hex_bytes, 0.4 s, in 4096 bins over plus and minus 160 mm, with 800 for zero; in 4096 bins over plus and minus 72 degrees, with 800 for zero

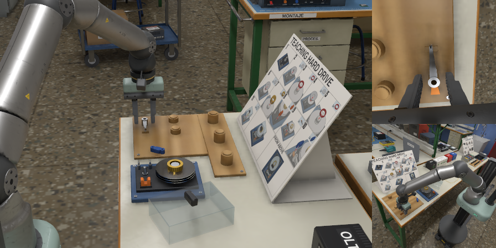R -117 691 1360, 0 100 0, -99 0 -11, 36. Camera 712, 0 46 89, 100 0 0

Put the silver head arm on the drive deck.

800800800800800800E83
